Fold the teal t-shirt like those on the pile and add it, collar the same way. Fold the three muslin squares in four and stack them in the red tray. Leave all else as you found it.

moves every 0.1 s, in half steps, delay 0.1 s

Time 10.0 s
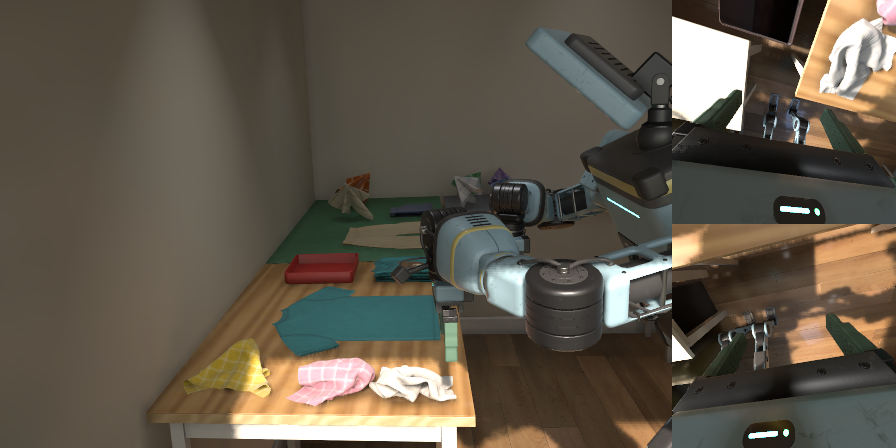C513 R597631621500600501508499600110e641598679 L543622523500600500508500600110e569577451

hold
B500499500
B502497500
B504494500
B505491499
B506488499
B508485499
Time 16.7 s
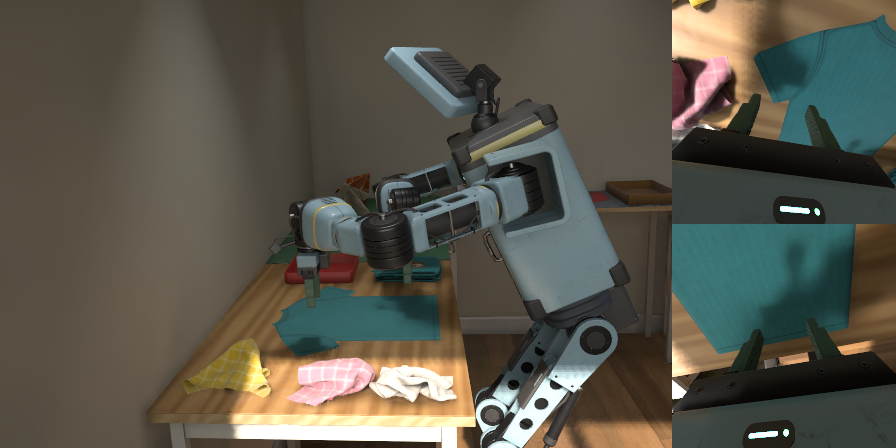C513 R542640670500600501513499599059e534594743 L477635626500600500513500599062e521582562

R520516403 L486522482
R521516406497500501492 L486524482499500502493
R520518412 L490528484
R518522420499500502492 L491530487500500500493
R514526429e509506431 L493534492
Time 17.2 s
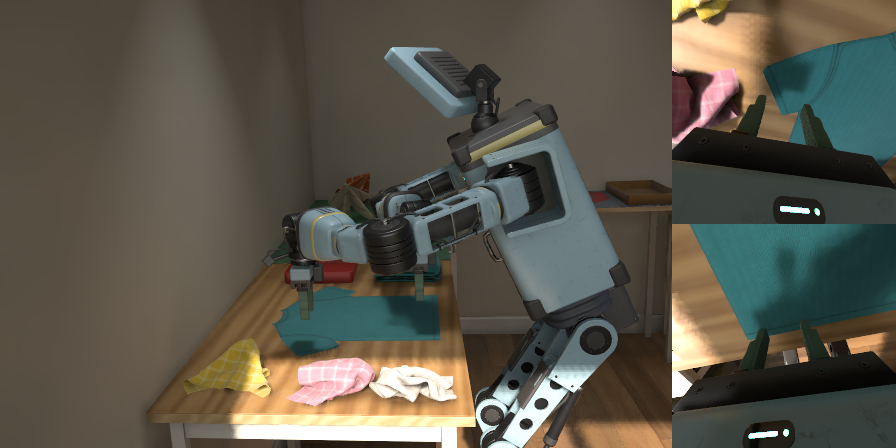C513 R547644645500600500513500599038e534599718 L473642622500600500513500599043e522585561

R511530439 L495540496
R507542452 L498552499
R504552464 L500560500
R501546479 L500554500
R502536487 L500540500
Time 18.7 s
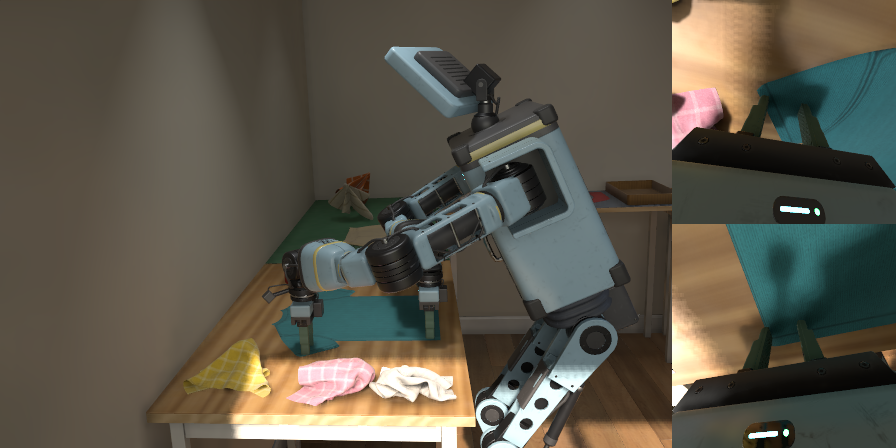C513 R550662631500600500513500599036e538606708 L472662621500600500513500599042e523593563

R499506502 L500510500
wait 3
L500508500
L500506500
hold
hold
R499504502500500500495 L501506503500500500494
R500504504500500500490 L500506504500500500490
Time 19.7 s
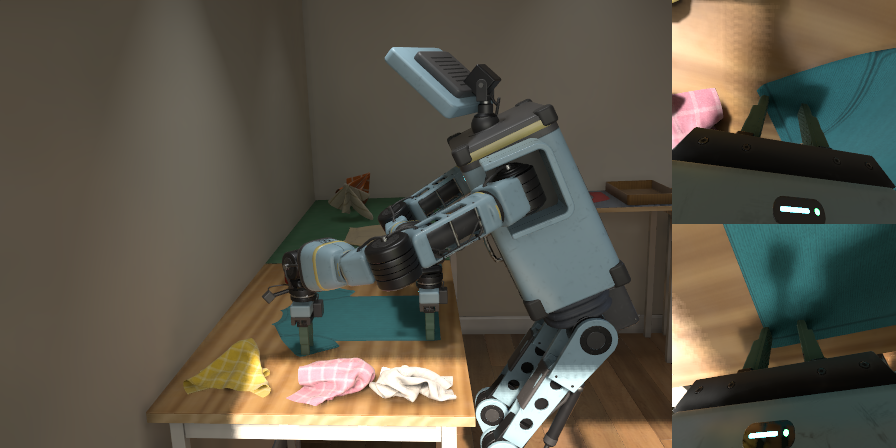C513 R550663631500600500513500599036e538606708 L472662621500600500513500599041e523593564

R499502506 L501506507
R499504506500500500494e497496507 L501506507500500500490
R499504506e497494507 L501506507
R499504506500502500495 L502506505501500498496
R501504507 L501506507
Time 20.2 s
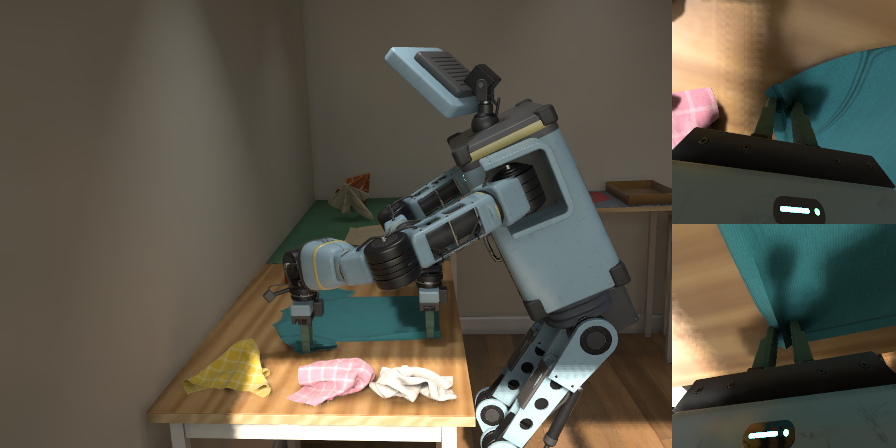C513 R550663632500600500513500599016e538605709 L472662622500600500513500599019e522593565

R501504507500500500495 L501506507500500500493
R501504507 L503506508
R499504506500500500497 L503506508500500500496
R499504506 L501506507
R498504508 L502506505501500498495
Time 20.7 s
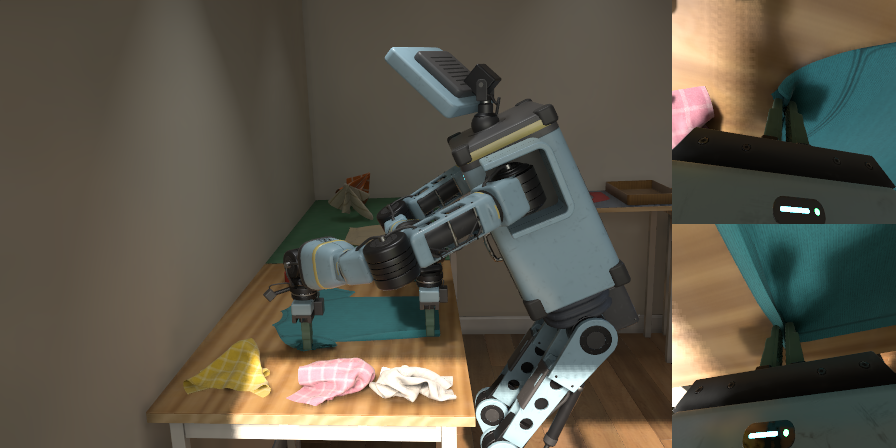C513 R550663634500600500513500599006e538606710 L473662624500600500513500599006e522593566

R500504509 L501506507
L501506507500500500500
R500504504
hold
hold
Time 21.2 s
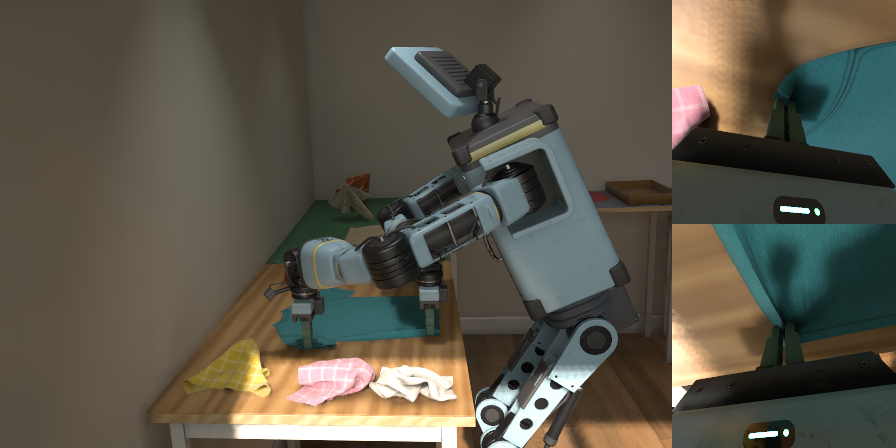C513 R550663635499600500513501599006e538606711 L473662625500600500513500599003e522593567

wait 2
R498498504498500499500 L503492504500500500500
R498494504494500499500 L502478505497500501500
R501486503491500500495 L500460509493500501500
R504480502488500501500 L500450513490500502500
R503480504486500502500 L502448519492500503500
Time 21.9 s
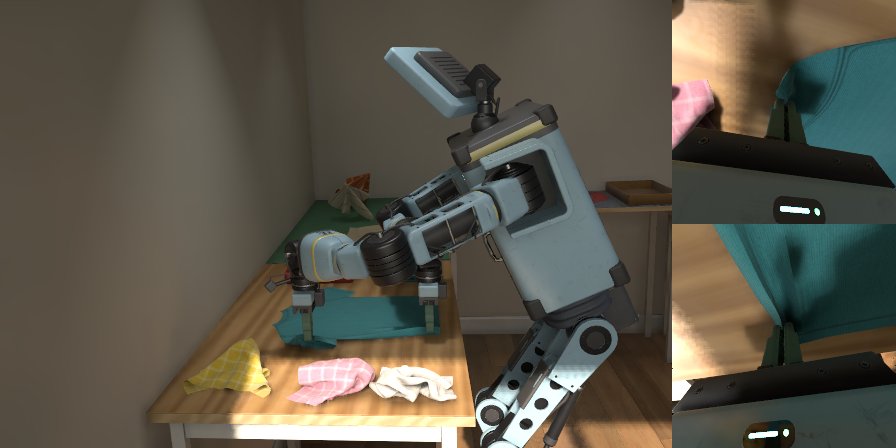C513 R550660635499600493513507599004e537606715 L473655627499600496513505599003e520590568

R501484507486500502500 L502452523492500503500
R500486509487500500500 L503456530490500502500
R502486510487500500500 L503460539490500502500
R503488512487500500500 L505466545490500502500e482478542
R502488514487500500500 L506472547492500503500
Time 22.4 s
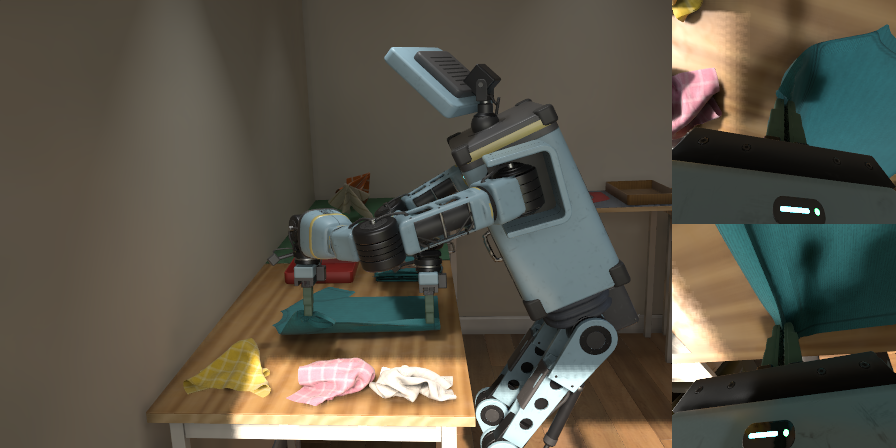C513 R551656638498598480513520597004e537607724 L474643636496599487513513598003e516585576

R499490515487500500500 L505476549492500503500
R502490514487500500500 L507480550490500502500
R502492514486500502500 L507486554490500502500
R501496516486500502500 L506490556492500503500
R501500516487500500500 L506496556492500503500
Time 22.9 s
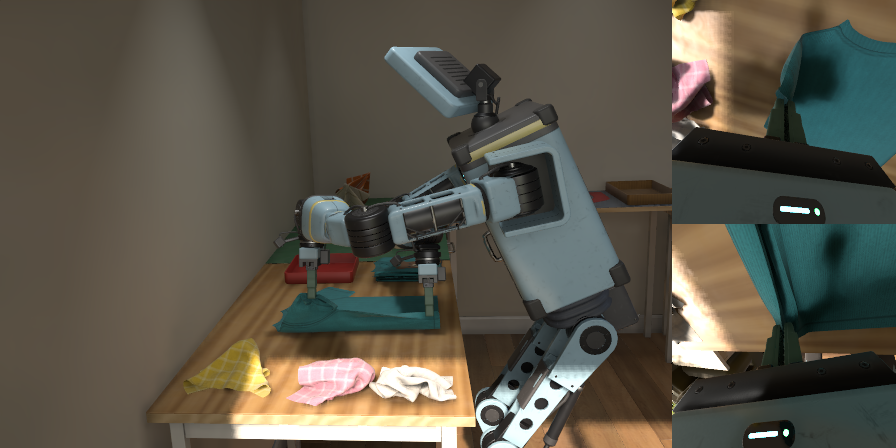C513 R551654642497595468513532594004e539608736 L476638650494598479512521597003e512582591

R503500517487500500500e508502539 L507502554491500505500
R503500517488498501500e510502540 L507508554491502505500e499496564
R501500516488498501500e514506540 L505512554492502503500e503496568
R500502513487500500500e520508543 L505516554492500503500
R502506514484500501500e521510543 L507524550492500503500
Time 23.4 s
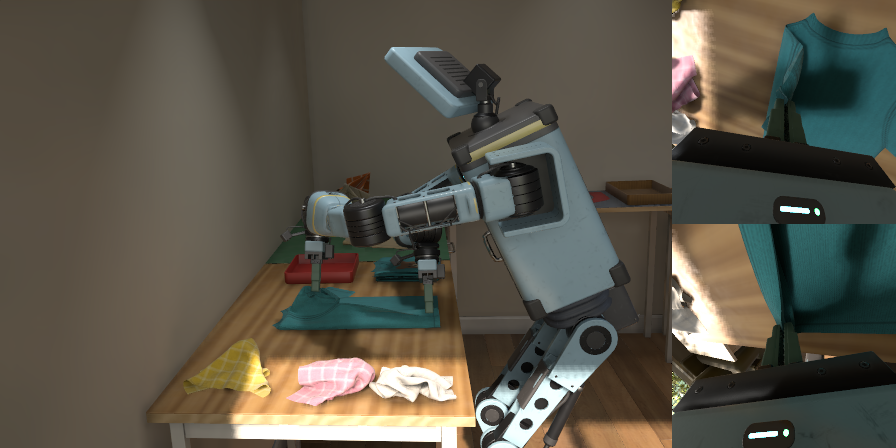C513 R552654646497590457512543589004e543610746 L478640665491595471512530595003e513582609

R502508514484500501500 L506532547492500503500
R501510512486500502500 L504538542491500505500
R500512509486500502500 L503542535489500504500
R501514507486500502500 L503544526489500504500
R501514507487500500500 L504546520492500503500
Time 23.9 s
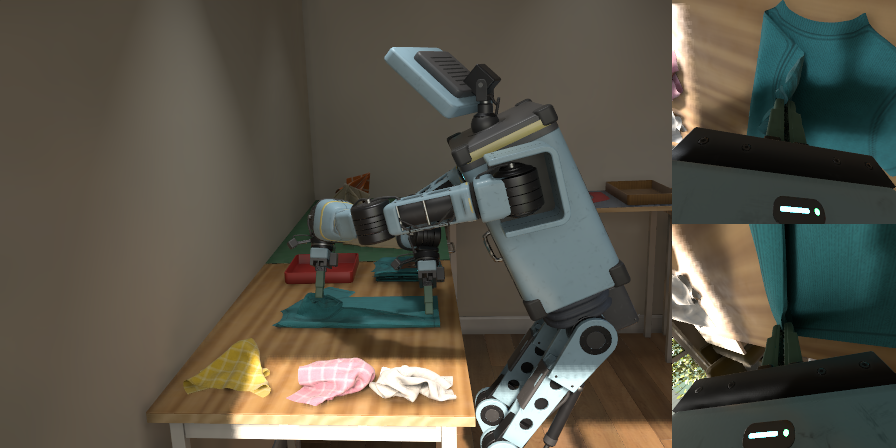C513 R552657649495583445511555583004e550613757 L480651676488592463510538592003e518587627

R502512505487500500500 L502542514494502504500
R499510502490500502500 L500534509495500502500
R500508500493500501500 L500524504495500502500
L500514500
hold
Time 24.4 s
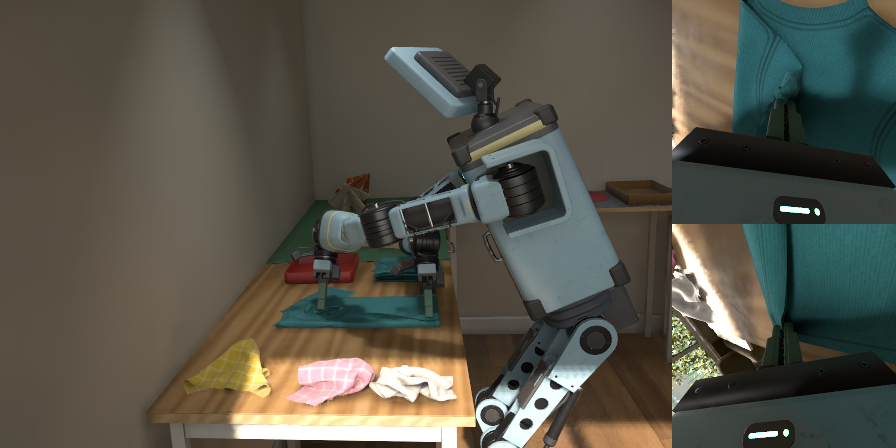C513 R552659650495579438511562578004e554615761 L480659678486590459510543590003e523591634

hold
hold
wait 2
L499494497
L500490496
R499498497 L499488493
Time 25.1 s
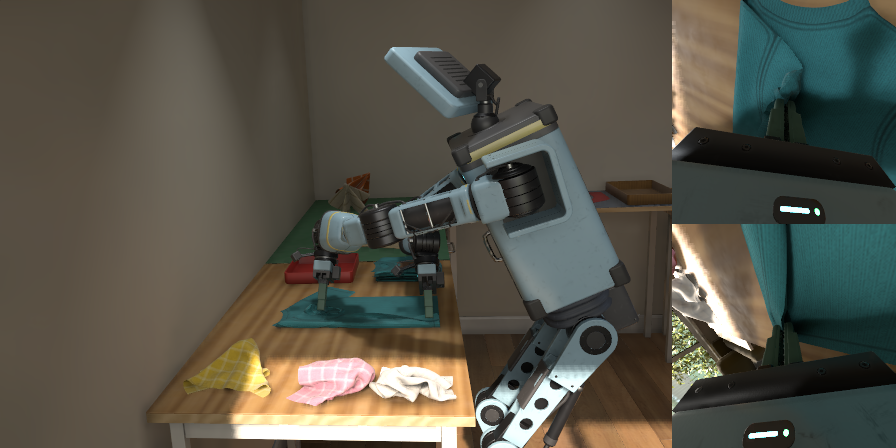C513 R552659650495579438511562578004e554615761 L480657677486590459510543590003e522590633

L500490491
R499498497 L500494487
L498500486
R499500497 L498506486
L498510486
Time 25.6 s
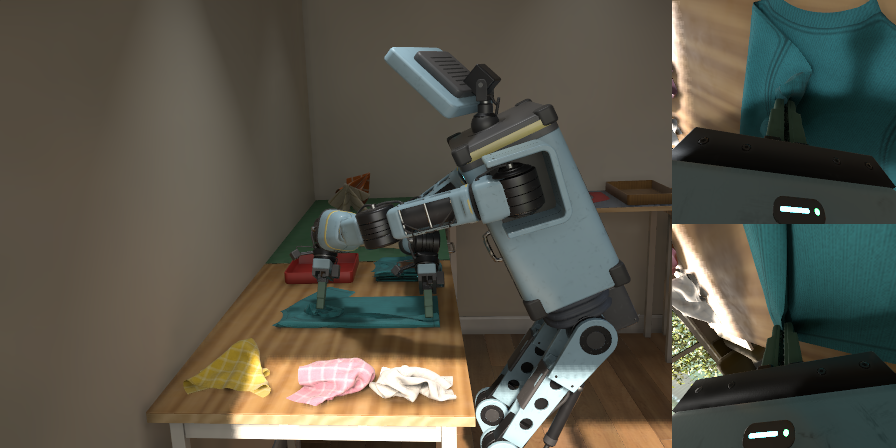C513 R552658649495579438511562578004e554615760 L479657674486590459510543590003e520590629

R501502498 L499510488
L499508493
L500506496
hold
hold
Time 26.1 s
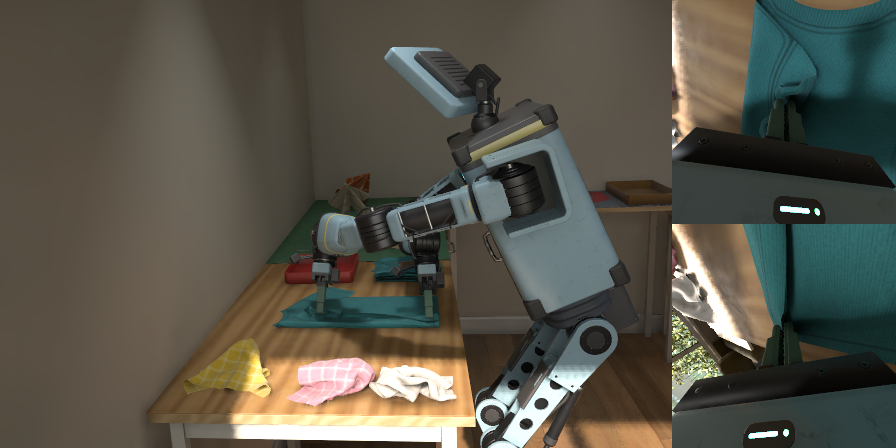C513 R552659649495579438511562578004e554616760 L479658672486590459510543590003e520591627

hold
L501500507
R501500503 L501500516500500500510
R501500507501500498500 L503500521503500499504
R501500507503500499511 L502498523503500499510
R501496507506500501500 L502496519504500500500e502490510
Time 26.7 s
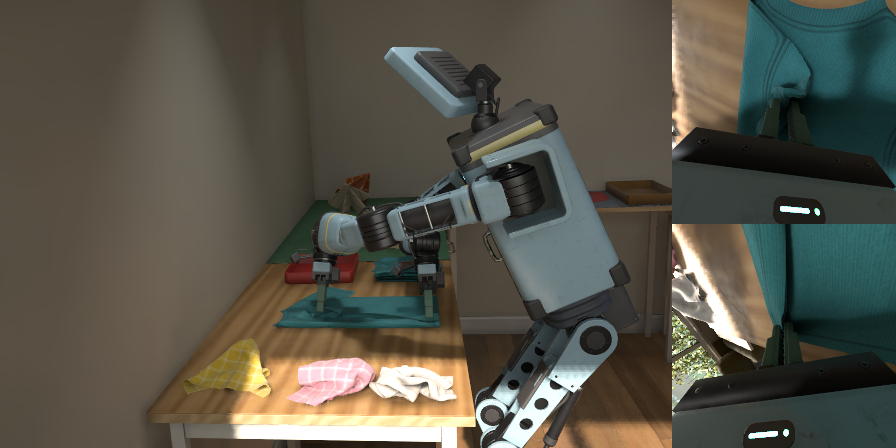C513 R552659650495579439511561578004e554615761 L480658675487591460510542590005e521591631

R502492510509500500520 L501496516509500500525
R501492512510500498500 L501496512512500499500
R501496516512500499500 L502498514512502499500
R502498523518500500500 L503498526518502500500
R505498531525500499504e477476489 L505498536525500499504
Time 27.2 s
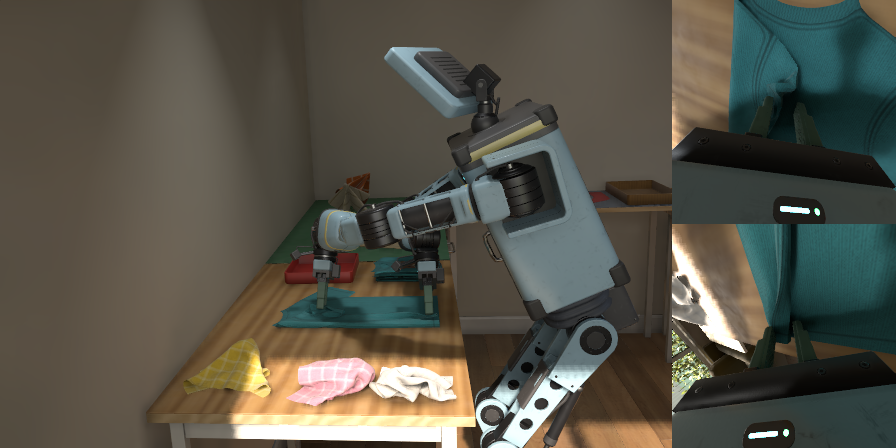C513 R553657654495585447512553584026e551612760 L480657680487594468511533594030e520590629

R506500538528500498500e476472491 L504500542528500498500
R506500543528500498505e478474494 L505500545528502498503
R506492547530500497500 L506492547529502496500
R506480547530500497500 L504480542527502495500
R504474548528500498500 L505474527519502493500
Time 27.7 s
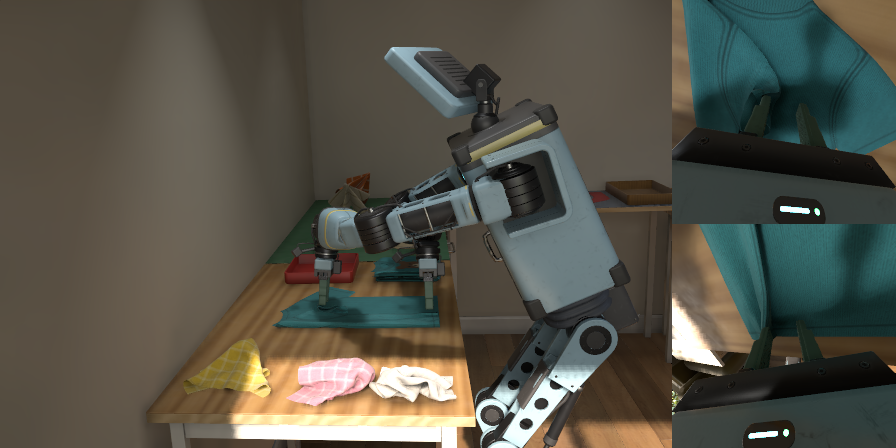C513 R554656665497596471512529595035e545605757 L482656692490599493512508599037e519591625

R499470553525500499504 L509470509511500492500
R493466556523500498500 L515464492505500494500
R488464558519500498500 L520460481501500494500
R482464556517500497500e494454526 L525460472499500493500
R480466552516500499500 L525462466499500493500
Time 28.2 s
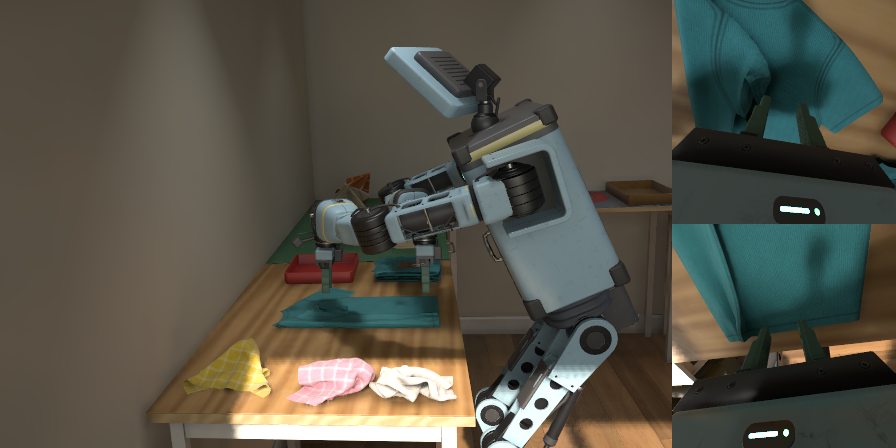C513 R553647680499600491513509599039e542594762 L486646691496600501513500599037e516589618

R483472541513500500500 L521470466499500493500e488486459
R486480529509500500500 L513478473
R493490514 L507488486
hold
hold
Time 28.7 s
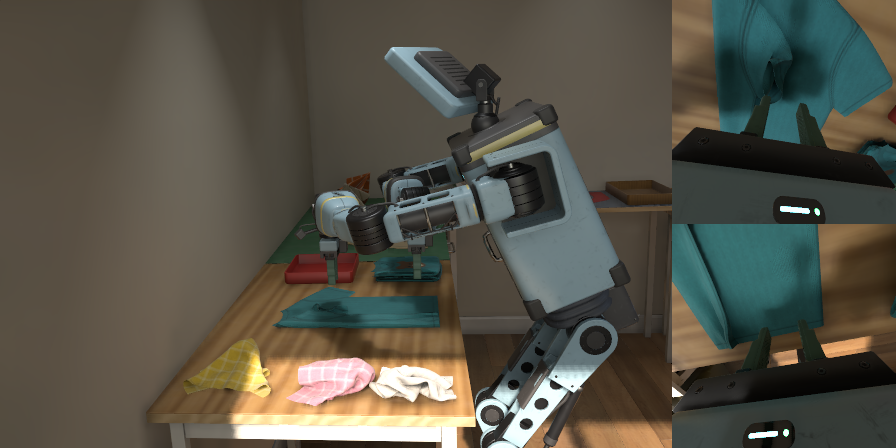C513 R549641688500600500513500599039e542589765 L490640685500600500513500599037e514587611

hold
hold
R500502471498500499496 L493502488497500501496
R502502441494500499485 L485504475496500503486
R504506413488500501500 L477508460494500504500
R505510396486500502490 L473512454491500505490
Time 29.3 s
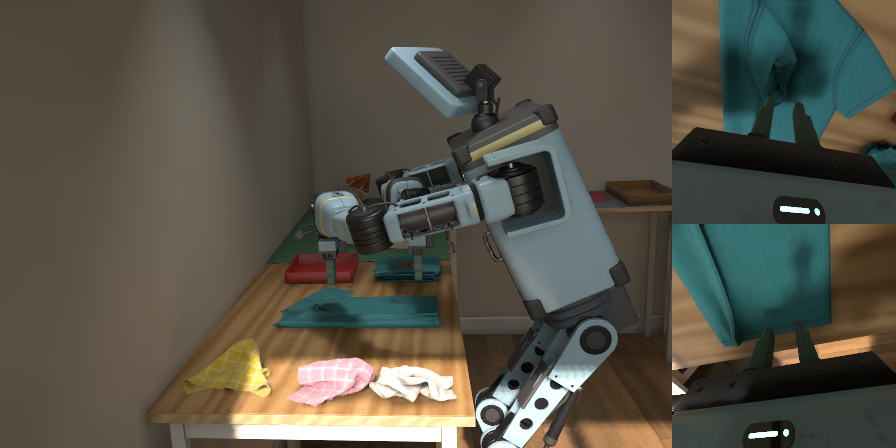C513 R550642680500600497513503599024e538592756 L487641681498600498513502599023e514587608

R506516399486500502500e481524420 L473518458491500505500
R505520411486500502493e489522435 L477522465490500506493
R505522429484500501500 L482528474490500506500
R507526444484500501495 L486532482491500505495
R508536460484500501500 L491538491489500504500
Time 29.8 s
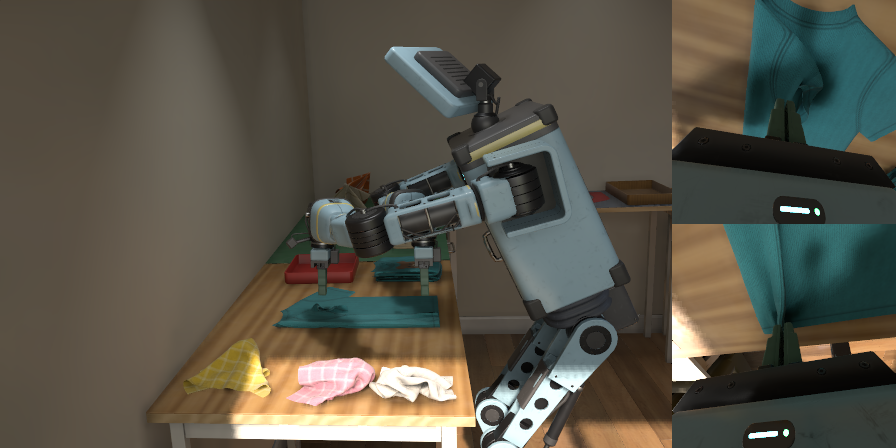C513 R551647656498599483513517598000e536600740 L481647671493599489513511599000e514588606

R506544474484500501500 L495546497488500503500
R505546485484500501500 L496548503490500502500
R505542494484500501500 L498542508490500502500
R506532507 L502528519
R503518521e509502528 L505514531
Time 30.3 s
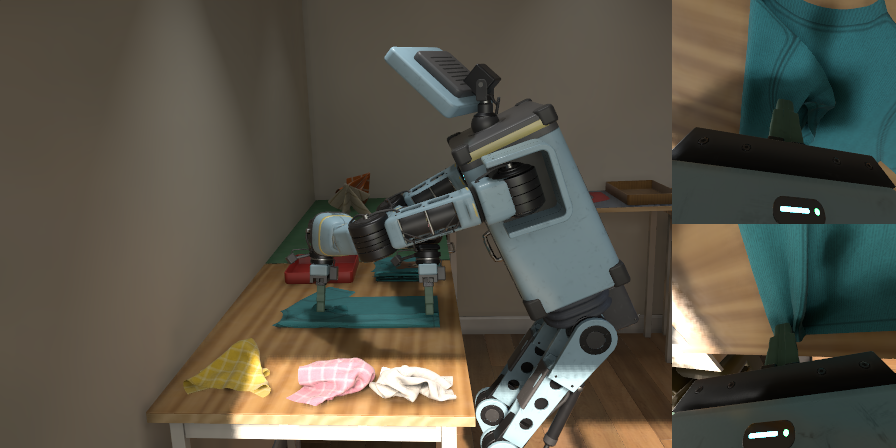C513 R553658650498595470513530594000e541609744 L480658672492598480512521597000e517592614

R502508523 L503506535502500501500
R502504523 L502502537503500499500
R503502521 L502500537503500499500
R503500521 L502500537504500500500
R503500521 L502500537e509492533
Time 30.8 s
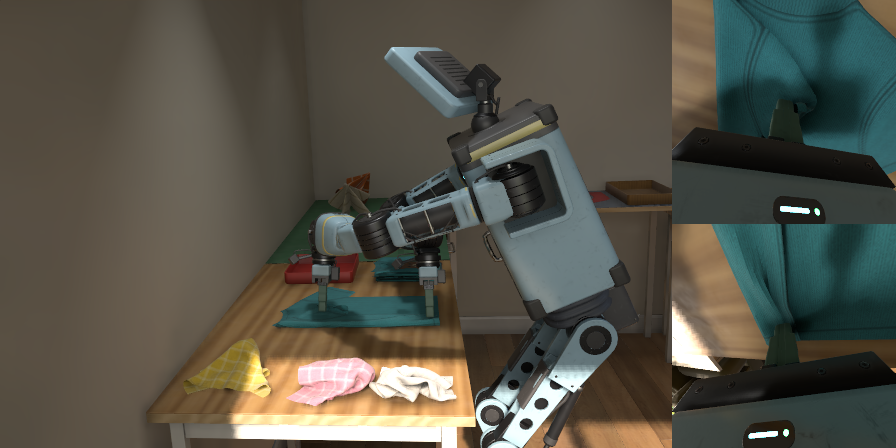C513 R554660656498595469512531594000e543608750 L481660682492598481512520597000e519593624

R501500521 L502500537504500500500
R502500523 L502500537509500500500
R503500526 L502500537513500500500
R502500528 L502500538513500500500
R503500530500500500510 L502500537514500498510
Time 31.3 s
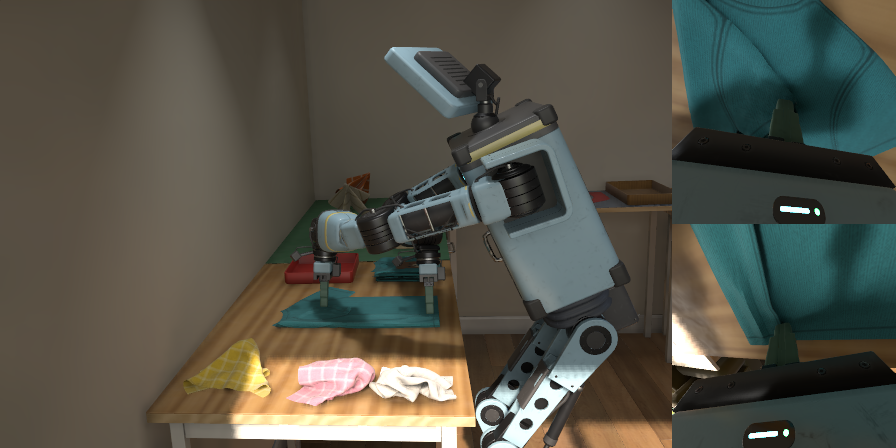C513 R554660663497595469512531594000e546607757 L482660692492599489512512599000e522592630

R503496535504500500507e505484527 L504494529513500500507
R502490537509500500513e498476519 L504486520512500499512
R498478541514500498500 L507474512509500500500
R495468548519500498509 L513464506507502499515
R490464557518500500500 L515462496504502497500
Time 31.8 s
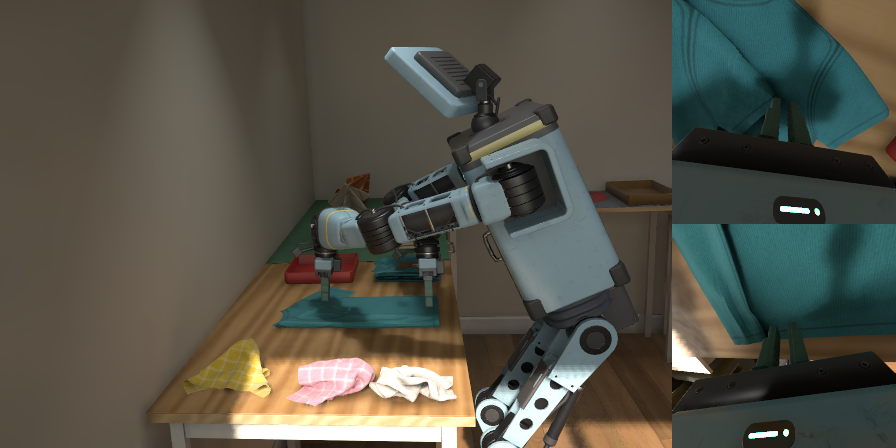C513 R555656673498597477513523596019e545600763 L484655698493600500513501599019e520591628

R490466564516500499507 L517464484500500496507
R486468571517500497500 L520466472498500495500
R482468575519500498505e511450543 L523466462501500494505e482488449
R479468576516500499500e516450545 L522468455501500494500e483488443
R480470570513500500500e522456546 L521472452498500495500
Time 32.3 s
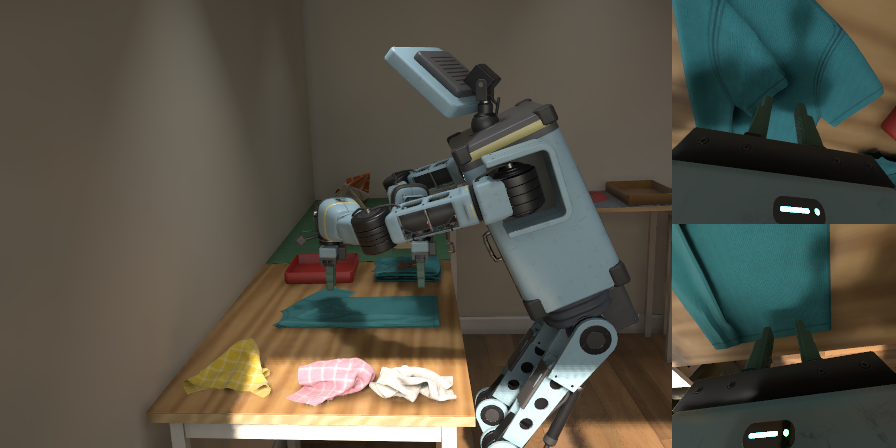C513 R551647692499600493513507599032e549588775 L489646691497600501513500599032e516589616

R484478557512500499500 L519482460
R488484539 L513486473499500497500
R492494521504500500500 L505494485
R497498507502500501503 L501498494501500498503
hold
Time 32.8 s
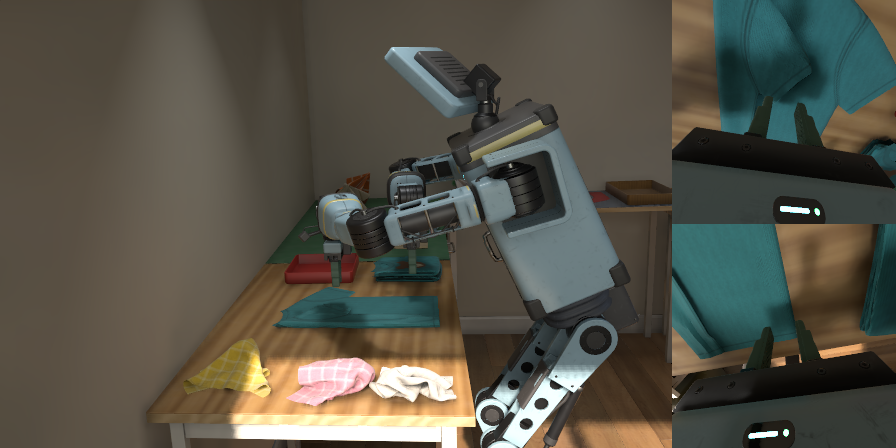C513 R548643704500600500513500599033e552583781 L492642683500600500513500599033e514588608

hold
hold
hold
R493500523 L513500482
R486500549 L525500461
R474500574 L541500442
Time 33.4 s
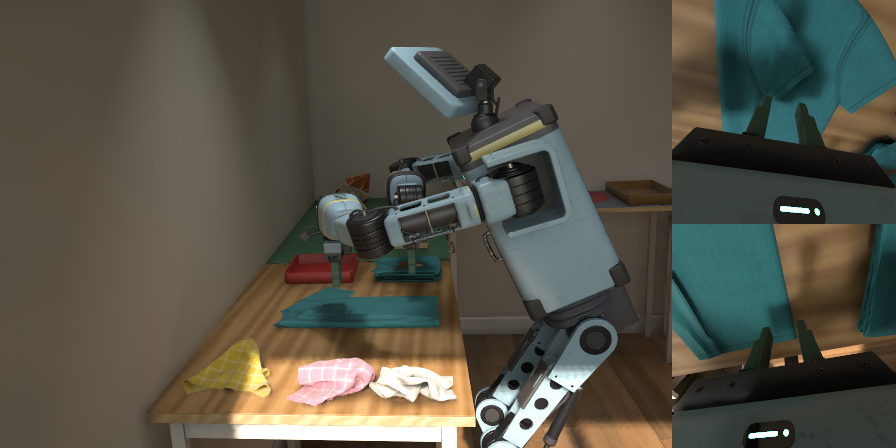C513 R547643707500600500513500599035e557582785 L494642680500600500513500599035e514589603

R463500587 L556500434498500499497
R456500579 L563500442
R451500561500500500503 L569500458e506506450
R442500539 L577502477
R435500524e487488494 L586502492
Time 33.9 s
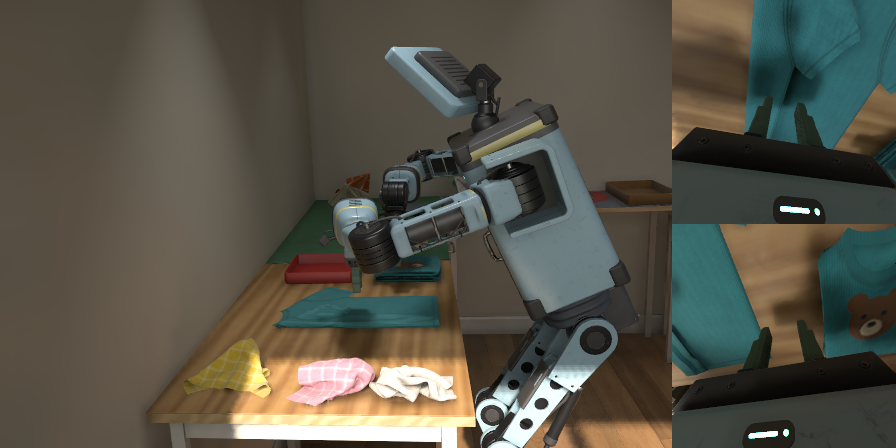C513 R536643726500600499513501599038e570578795 L510642666500600500513500599032e515592588

R428504517 L597506502
R422506514 L599506505
R421506511 L599508512
R424508510 L590508516e505520536
R428510508 L577512525e505518545
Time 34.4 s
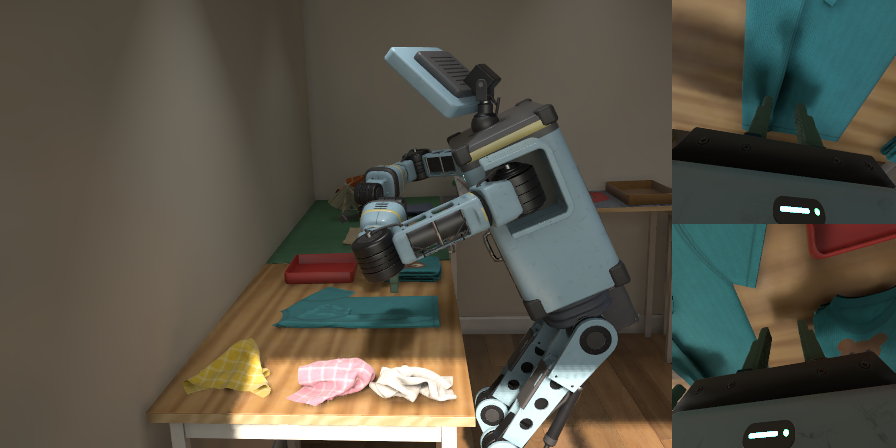C513 R515644731500600500513500599038e562577790 L536643667500600500513500599032e517598594

R431510505 L561512536e505518554
R431514500 L554516559e511522574
R433516497 L549520579e516520592
R438518495 L545524592e522516599
R446524497 L539528594e529514593
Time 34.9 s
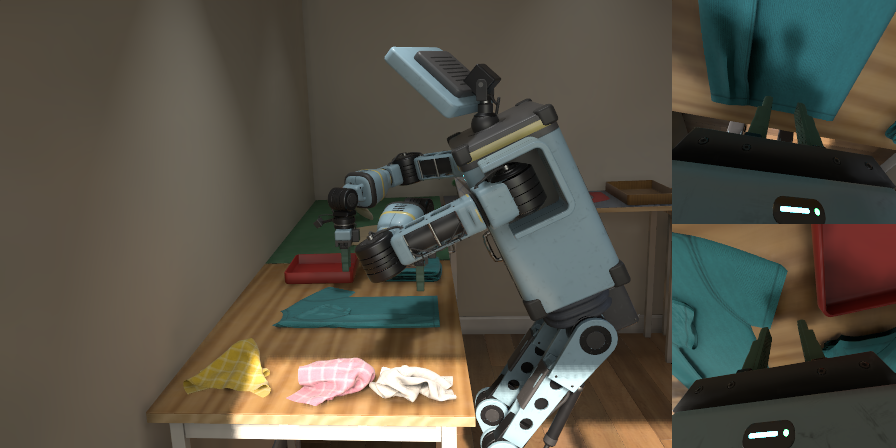C513 R497648731501600500513500599038e552580781 L552648682500600499513501599032e521603615

R456526495 L530530581502500501500
R469530496 L521532559
R479536497 L514538540
R487538498 L509540528
R494536499 L504534515
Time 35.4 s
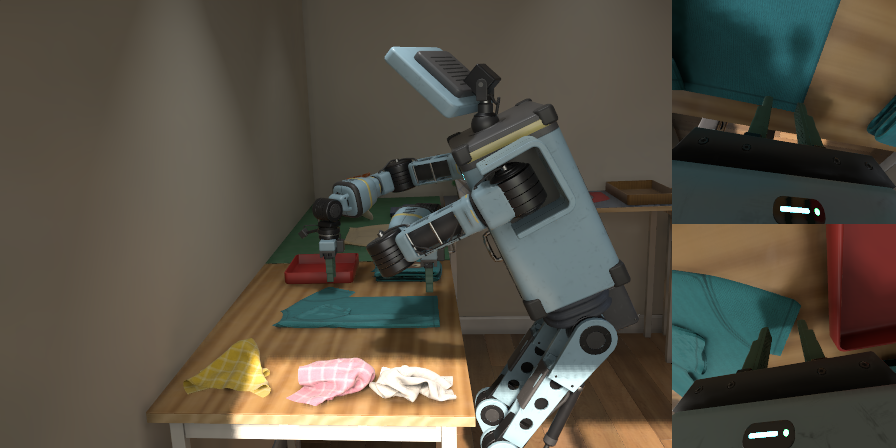C513 R487657730501600500513500599038e547584775 L559657699500600500513500599032e528607629

R497528501 L500526504
R500520500 L500520500
R500514500 L500514500
R498508499 L500508500500500500497
L500508500500500500509
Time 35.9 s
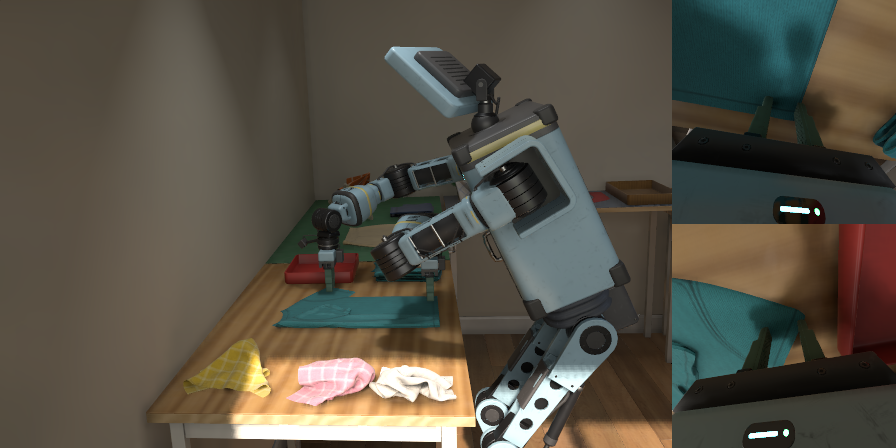C513 R487663730500600500512500599038e547587773 L559662701500600500513500599032e529609629

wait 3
R500500500
hold
hold
R500502500
R500504500e497494501 L499506497
hold
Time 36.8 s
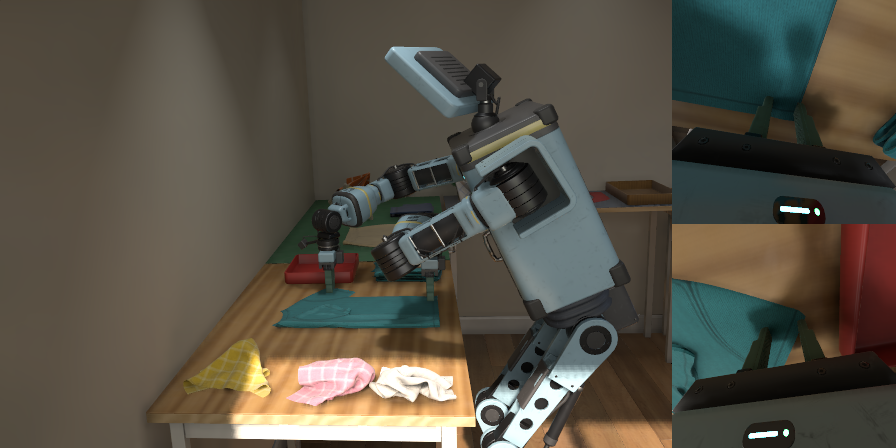C513 R487663730500600500513500599038e547586773 L559662701500600500513500599031e529609629

R500502496500502500494 L500506496501500498495
R499502493 L499506493
R499502493500500500493 L499506493500500500494
R498502495 L499506493
R498502495500500500494 L498506495500498500495
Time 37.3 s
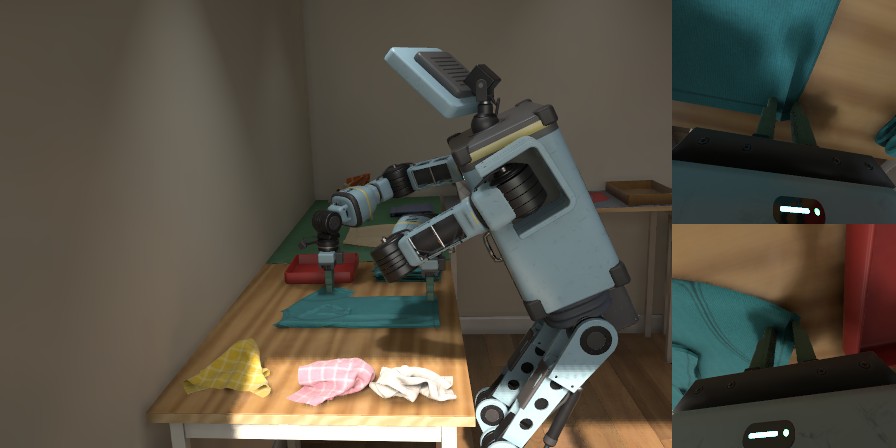C513 R487663729500600500513500599025e546586773 L559662700500600500514500599020e529610628

R499502493 L499506493
R499502493500500500493 L499506493500500500495
R499502493 L497506492
R499502493500500500496 L497506492500500500497
R499502493 L497506492e496496494
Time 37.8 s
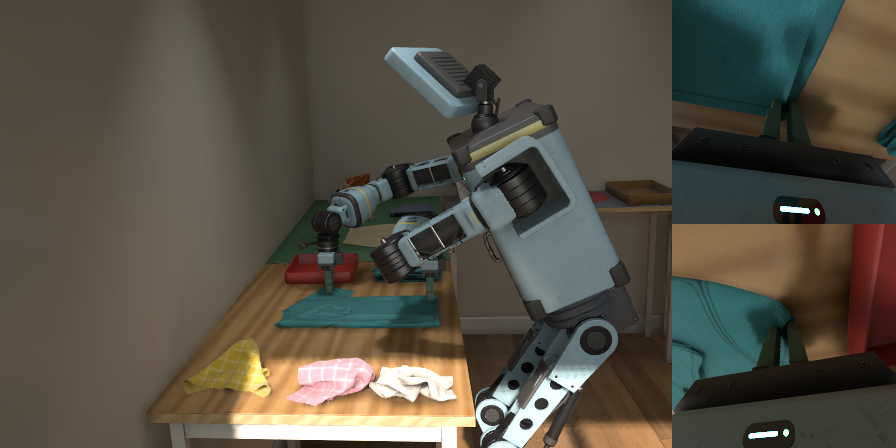C513 R486663727500600500513500599007e545587772 L559662698500600500513500599006e528610627

R501502494 L499506493
L499506493498500499500
hold
R498502499498500499495
hold
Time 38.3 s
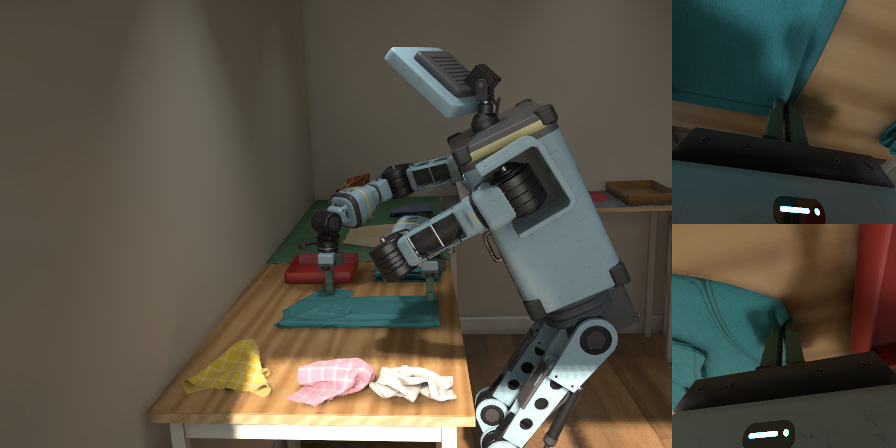C513 R486663726500600500513500599004e545587771 L559662698500600500513500599006e528609626

hold
R500502500
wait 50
R499490497502500501500 L499500497503500499500
R500476496506500501500 L500492496507500499500
R498460490508500502500 L500484496512500499500
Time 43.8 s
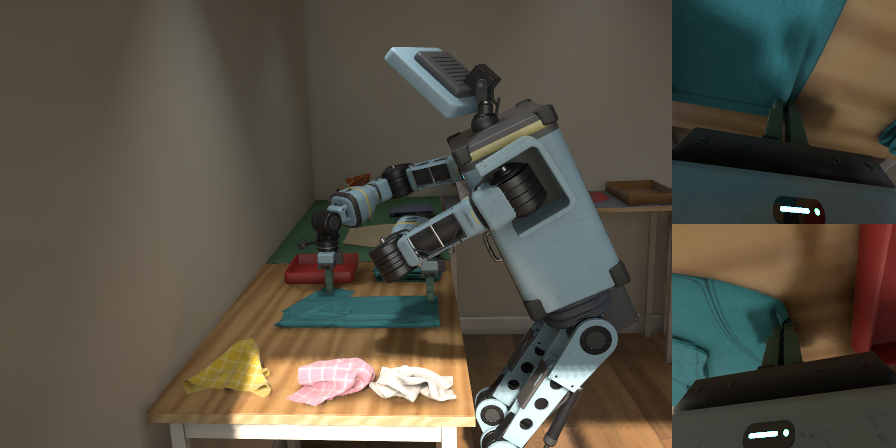C513 R486661725500600502513499599004e545585771 L559661697500600503513497599005e527609625

R499452484510500502500 L499478497516500499500
R498450477513498502500 L498478495516500499500
R496456471511498501500 L500480491516500499500
R496460463511500501500 L499482488516500499500
R496466458511502501500 L498484486516500499500
